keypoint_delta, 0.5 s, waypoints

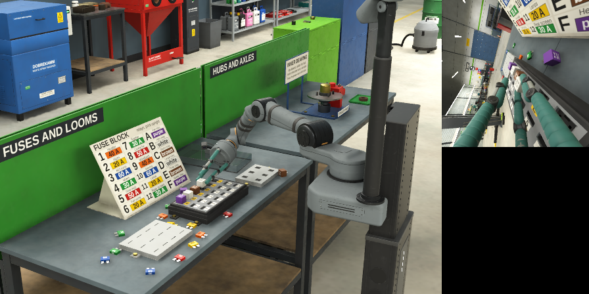R -73 966 2265, -49 29 -82, -68 46 57, 32. Base. Camera 1875, 0 35 94, 100 0 0

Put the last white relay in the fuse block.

R501515500477515518521486481 B500500500
